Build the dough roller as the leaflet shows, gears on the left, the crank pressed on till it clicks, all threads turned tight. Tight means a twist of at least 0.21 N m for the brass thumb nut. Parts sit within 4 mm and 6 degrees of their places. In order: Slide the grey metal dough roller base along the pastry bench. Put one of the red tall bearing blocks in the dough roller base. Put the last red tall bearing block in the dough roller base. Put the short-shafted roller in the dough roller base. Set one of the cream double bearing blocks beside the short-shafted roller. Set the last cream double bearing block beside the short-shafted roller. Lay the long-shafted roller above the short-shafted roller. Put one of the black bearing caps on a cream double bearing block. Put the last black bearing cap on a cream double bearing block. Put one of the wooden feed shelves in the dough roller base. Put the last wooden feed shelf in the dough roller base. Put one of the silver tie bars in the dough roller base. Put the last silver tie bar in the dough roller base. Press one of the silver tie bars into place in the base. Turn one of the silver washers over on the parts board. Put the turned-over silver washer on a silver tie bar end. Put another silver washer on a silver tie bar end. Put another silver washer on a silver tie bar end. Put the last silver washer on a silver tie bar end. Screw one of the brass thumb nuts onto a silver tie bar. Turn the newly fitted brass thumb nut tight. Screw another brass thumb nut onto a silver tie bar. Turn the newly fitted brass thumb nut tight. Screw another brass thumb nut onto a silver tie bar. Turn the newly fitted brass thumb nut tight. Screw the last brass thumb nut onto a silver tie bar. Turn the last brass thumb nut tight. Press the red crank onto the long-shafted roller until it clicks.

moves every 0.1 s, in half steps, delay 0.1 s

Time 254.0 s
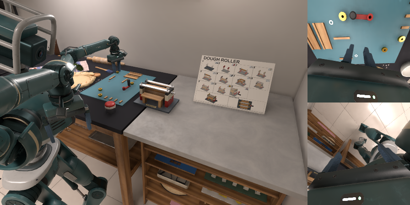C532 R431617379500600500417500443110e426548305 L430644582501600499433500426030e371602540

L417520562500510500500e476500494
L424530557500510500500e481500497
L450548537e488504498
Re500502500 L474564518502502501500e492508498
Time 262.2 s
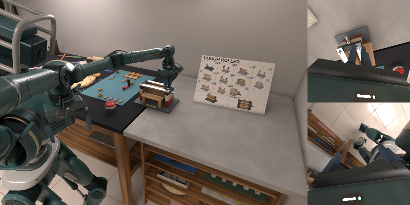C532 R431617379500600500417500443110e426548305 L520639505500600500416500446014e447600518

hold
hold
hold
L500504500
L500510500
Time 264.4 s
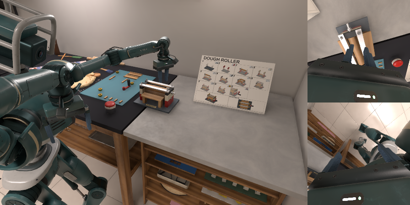C532 R431617378500600500418500443110e426548305 L511630514501600500416501446030e442597523

L420500580
L421502578
L421502578
L421500578500498500500
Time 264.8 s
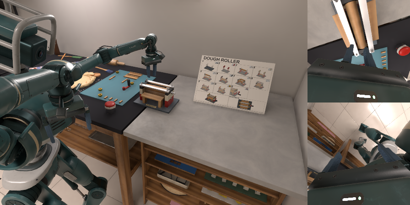C532 R431617378500600500417500443110e426548305 L494630531500600500416500445030e425599534

L421500578
L422500576
L421500578
L421500578
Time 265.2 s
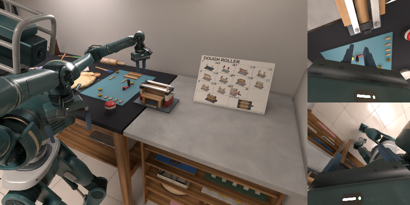C532 R431617379500600500417500443110e426548305 L477630548501600500417500444030e408600540

L420500580
L421500578499498502500
L421502578
L423502579
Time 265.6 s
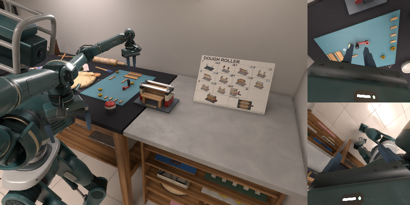C532 R431617379500600500417500443110e426548305 L460630565500600499417500444030e395601542

L423500579
L422500576
L422500576502498501500
L429500573
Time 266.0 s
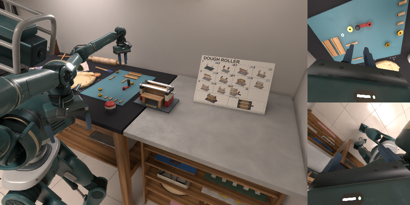C532 R431617378500600500417500443110e426548305 L443630583500600499418499443030e386601542

L439500562
L452500547
L470500529
L485500515
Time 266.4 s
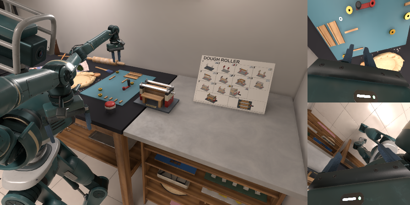C532 R431617379500600500417500443110e426548305 L430630595500600499418499443030e384600542

L497500505
hold
hold
B500501499
B497505490
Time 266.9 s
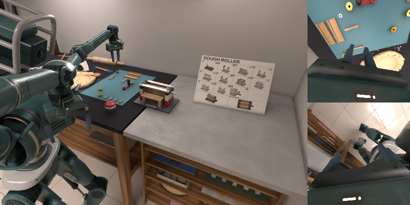C532 R431617378500600500417500443110e426548305 L429630596500600500418499443030e384600542

B493513474
B489521457
B487527448
B487527448
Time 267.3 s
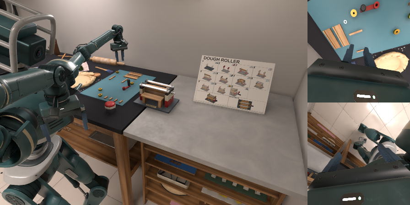C532 R426617380500600500414500450110e416548307 L440629597500600500414500449030e391600546

B489523455
B493515469
hold
hold
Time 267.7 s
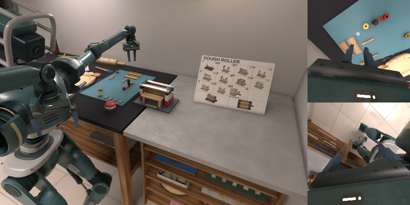C532 R417617384500600500408500461110e397548313 L460630597499600500408499461030e405600553

hold
hold
hold
hold
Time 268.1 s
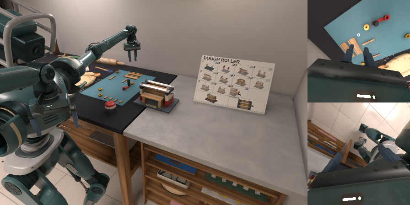C532 R417617384500600500408500461110e398548313 L460630597499600500408499461030e405600553

hold
L500530500500500500496
L500562500
L499578502
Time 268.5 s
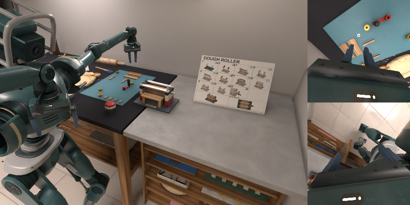C532 R417617384500600500408500461110e398548313 L460634597499600500408499461027e404600553

L502578501
L502578501
L500580500501498498500
L499580502
